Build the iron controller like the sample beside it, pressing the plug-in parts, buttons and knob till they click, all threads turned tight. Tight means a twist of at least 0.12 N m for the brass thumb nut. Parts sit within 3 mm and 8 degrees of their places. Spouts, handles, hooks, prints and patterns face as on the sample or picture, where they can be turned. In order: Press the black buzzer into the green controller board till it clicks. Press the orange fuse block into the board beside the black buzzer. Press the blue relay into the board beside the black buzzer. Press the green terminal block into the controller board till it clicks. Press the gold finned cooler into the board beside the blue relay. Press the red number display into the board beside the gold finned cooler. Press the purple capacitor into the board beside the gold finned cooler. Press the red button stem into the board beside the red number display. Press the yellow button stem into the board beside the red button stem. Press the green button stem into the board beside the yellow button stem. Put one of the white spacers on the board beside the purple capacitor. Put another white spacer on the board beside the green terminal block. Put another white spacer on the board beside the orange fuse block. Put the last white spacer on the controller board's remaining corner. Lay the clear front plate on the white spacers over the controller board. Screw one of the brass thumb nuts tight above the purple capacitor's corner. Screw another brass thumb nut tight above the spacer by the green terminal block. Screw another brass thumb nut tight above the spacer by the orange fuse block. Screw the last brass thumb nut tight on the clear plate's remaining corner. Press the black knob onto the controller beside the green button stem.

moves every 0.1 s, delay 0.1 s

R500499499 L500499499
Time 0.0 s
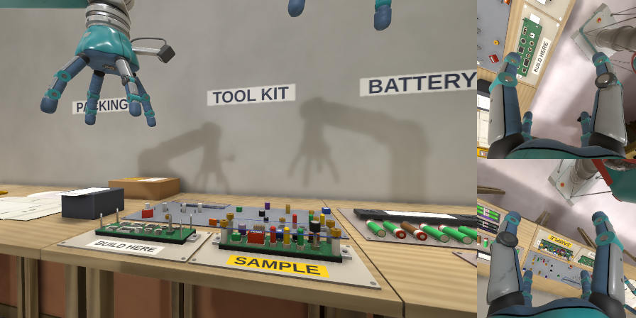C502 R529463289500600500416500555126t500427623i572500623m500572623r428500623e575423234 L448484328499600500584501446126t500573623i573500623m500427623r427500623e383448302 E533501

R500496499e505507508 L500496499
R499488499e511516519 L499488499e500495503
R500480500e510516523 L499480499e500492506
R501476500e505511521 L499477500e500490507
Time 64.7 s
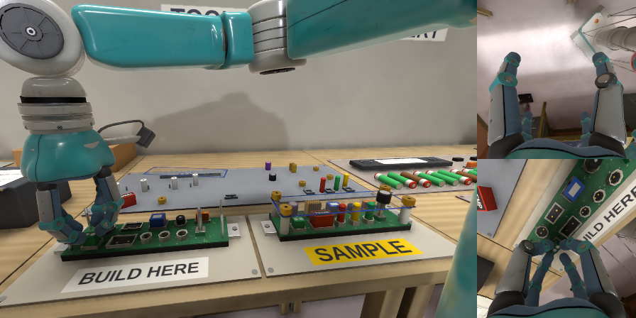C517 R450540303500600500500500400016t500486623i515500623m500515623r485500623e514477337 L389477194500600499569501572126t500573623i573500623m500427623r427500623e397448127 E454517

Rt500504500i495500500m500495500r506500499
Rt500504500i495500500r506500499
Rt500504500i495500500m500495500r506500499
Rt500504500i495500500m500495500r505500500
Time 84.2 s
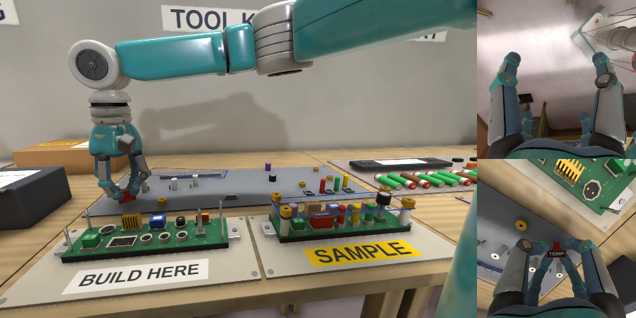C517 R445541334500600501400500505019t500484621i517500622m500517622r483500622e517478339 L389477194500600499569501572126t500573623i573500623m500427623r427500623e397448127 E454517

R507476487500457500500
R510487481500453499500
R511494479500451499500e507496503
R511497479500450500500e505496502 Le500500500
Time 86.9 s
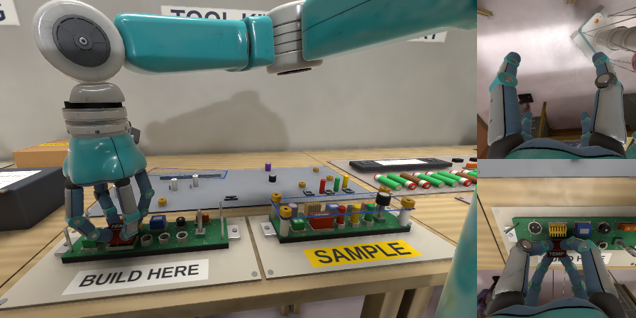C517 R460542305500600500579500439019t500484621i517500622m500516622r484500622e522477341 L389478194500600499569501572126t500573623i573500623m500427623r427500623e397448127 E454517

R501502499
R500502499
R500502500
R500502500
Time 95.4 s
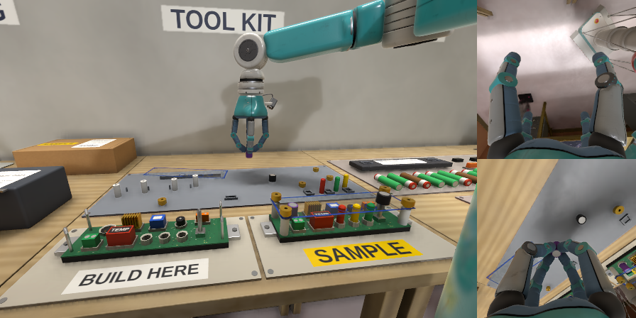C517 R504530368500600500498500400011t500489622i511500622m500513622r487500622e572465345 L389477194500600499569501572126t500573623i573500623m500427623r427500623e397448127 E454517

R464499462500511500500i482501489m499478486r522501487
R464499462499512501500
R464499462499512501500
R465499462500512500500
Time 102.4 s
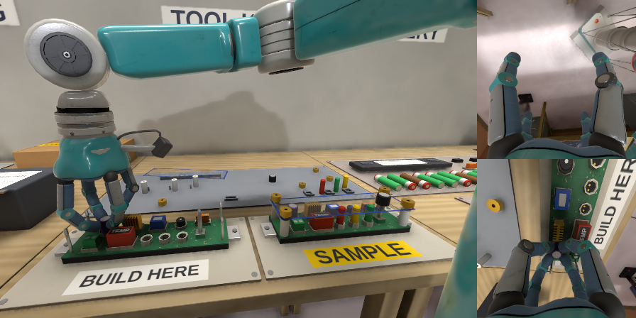C517 R451543312499600501446500416016t500487621i513500621m500516622r484500622e518477339 L389478194500600499569501572126t500573623i573500623m500427623r427500623e397448127 E454517

R502483500
R512476504r501500500
R525475508t500498501i502500501m500501500r499500500
R538481514500501500500t500496502i503500502m500501501r498500501
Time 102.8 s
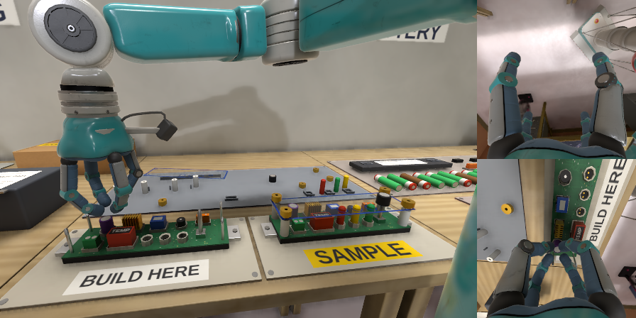C517 R454536313499600501446500416016t500487621i514500621m500516622r485500622e520473340 L389478194500600499569501572126t500573623i573500623m500427623r427500623e397448127 E454517

R547490517i504500502m500502501
R550496519500501499500t500501500i498500499m500497499r503500499
R550498519500502499500t500499501i502500501m500501501r499500501e552490508
R551499519
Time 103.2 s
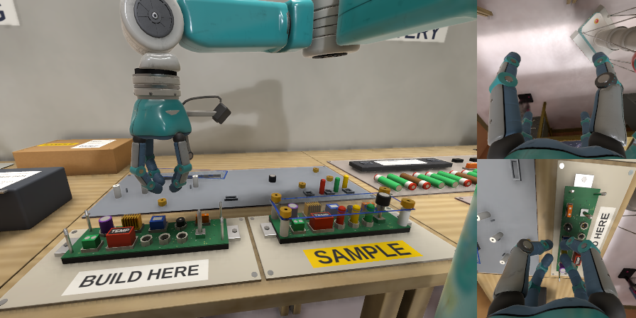C517 R474532321499600501445500417019t500484622i515500622m500516622r484500622e539469346 L389478194500600499569501572126t500573623i573500623m500427623r427500623e397448126 E454517

R551498519500501499500m500502501
R550499519500502500500
R550499518500502500500
R550499519
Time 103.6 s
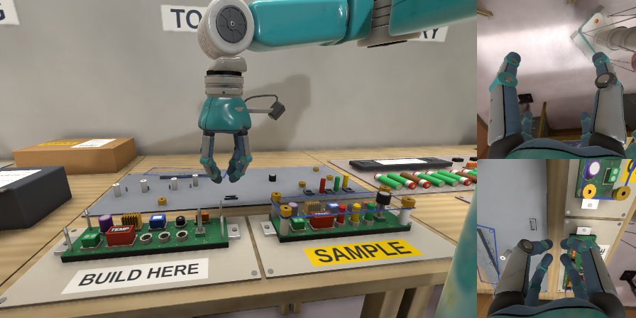C517 R496531330499600501442500418021t500483623i517500623m500518623r483500623e563465346 L389477194500600499569501572126t500573623i573500623m500427623r427500623e397448127 E454517

R550499519500501499500
R550499519500502499500
R550499519
R550499519500501500500
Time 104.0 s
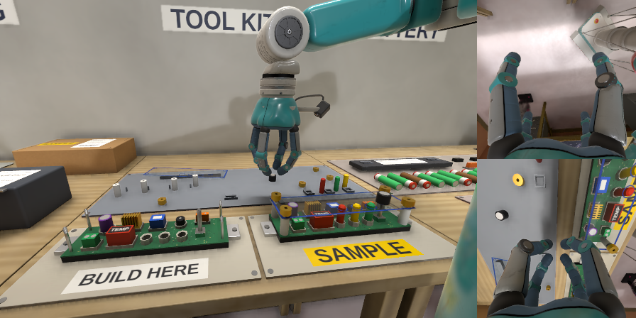C517 R518531338499600500441500419022t500483623i517500623m500518623r482500623e586460339 L389477194500600499569501572126t500573623i573500623m500427623r427500623e397448127 E454517

R549499518500501499500
R546499517500501499500
R541499516
R530498512500501500500
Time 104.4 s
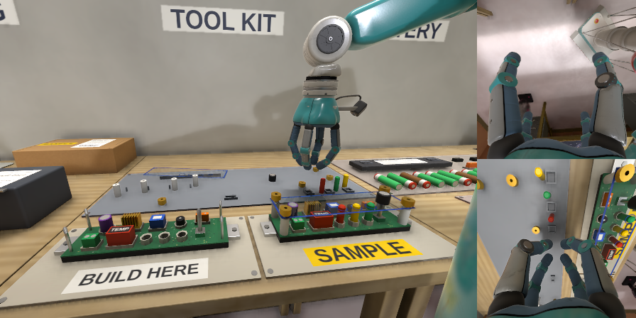C517 R539531346500600500440500420022t500483623i517500623m500518623r482500623e602453326 L389477194500600499569501572126t500573623i573500623m500427623r427500623e397448127 E454517

R520498507
R510499503
hold
hold
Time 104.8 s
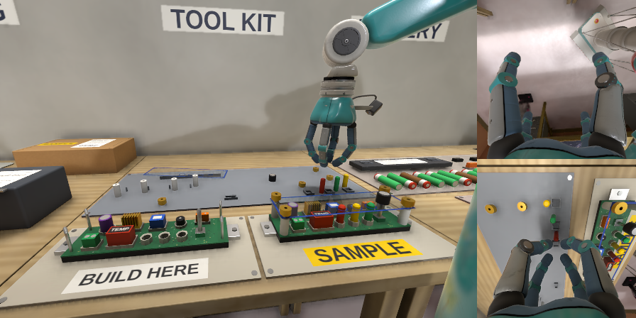C517 R546531349500600500439500421022t500483623i517500623m500518623r482500623e607450320 L389477194500600499569501572126t500573623i573500623m500427623r427500623e397448127 E454517

R500499500
hold
hold
R499500500
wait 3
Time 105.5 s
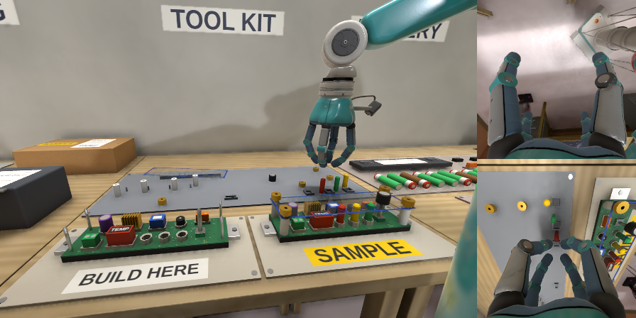C517 R546532349500600500439500421022t500483623i517500623m500518623r482500623e607450320 L389477194500600499569501572126t500573623i573500623m500427623r427500623e397448127 E454517

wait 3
R500506499
R500514499
R500520500
R501522500t500504500i496500500m500496500r504500500
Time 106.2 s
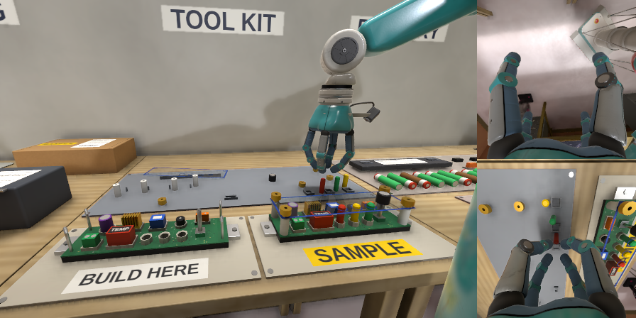C517 R546536349500600500439500421022t500483623i517500623m500518623r482500623e606451322 L389477194500600499569501572126t500573623i573500623m500427623r427500623e397448127 E454517

R501517500t500505500i495500500r505500500
R500510499t500505500i495500500m500495500
R500504500t500505500i495500500m500495500r505500500
Rt500502500i497500500m500497500r503500500
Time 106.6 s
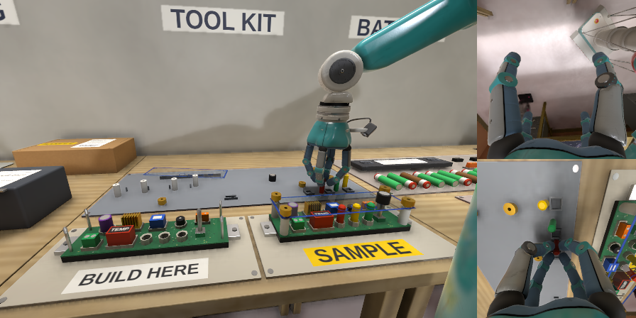C517 R546543349500600500439500421013t500488623i513500623m500514623r487500623e605453324 L389477194500600499569501572126t500573623i573500623m500427623r427500623e397448127 E454517

Rt500506497i491500496m500492496r509500496
Rt500513492i481500488m500481488r519500488
R500499499t500520487i472500479m500472480r528500479
Rt500520486i472500478m500472479r528500478
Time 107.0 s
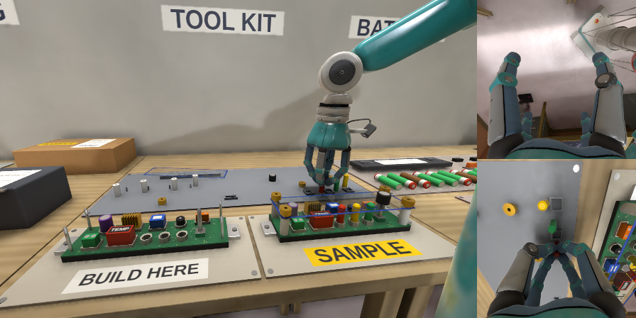C517 R546543349500600500439500421005t500491622i509500622m500510622r491500622e604453324 L389477194500600499569501572126t500573623i573500623m500427623r427500623e397448127 E454517

Rt500519487m500473480r527500480
Ri473500479
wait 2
R501491500
R500483499
R495473496
